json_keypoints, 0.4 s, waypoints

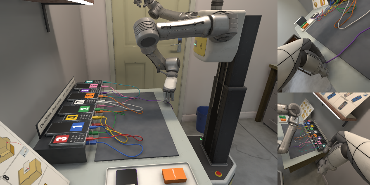R 478 -170 519, -13 12 -98, 72 69 0, 12, tips 16 31 122, 18 71 124, 7 47 80, -11 44 71. L 343 205 9, 1 4 -100, -24 -97 -4, 0, tips 18 -43 124, 20 -59 125, 7 -47 80, -11 -44 72. Base. Camera 516 1117 487, -1 -91 -41, -100 1 0
{"right": {"points": [493.0, -185.4, 637.0, 466.2, -181.7, 519.0, 489.5, -159.2, 518.8], "thumb": [16.4, 30.8, 122.2], "index": [17.9, 71.4, 123.9], "middle": [7.1, 47.3, 80.0], "ring": [-10.7, 43.7, 70.8]}, "left": {"points": [341.8, 200.5, 128.6, 340.7, 195.6, 8.3, 345.5, 215.0, 9.1], "thumb": [18.2, -42.5, 123.6], "index": [19.6, -58.5, 125.5], "middle": [6.9, -47.3, 79.8], "ring": [-10.6, -43.5, 71.6]}, "base": [0.0, 0.0, 0.000]}

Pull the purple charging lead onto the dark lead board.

{"right": {"points": [493.0, -185.3, 637.0, 466.4, -181.6, 519.0, 489.4, -159.4, 518.8], "thumb": [16.5, 30.1, 122.2], "index": [17.9, 71.3, 123.8], "middle": [7.1, 47.0, 79.6], "ring": [-10.8, 43.9, 70.6]}, "left": {"points": [346.7, 201.0, 148.3, 345.6, 196.0, 28.0, 350.3, 215.4, 28.8], "thumb": [22.3, -69.7, 109.2], "index": [25.5, -32.3, 107.0], "middle": [6.9, -47.3, 75.8], "ring": [-10.6, -43.5, 68.6]}}
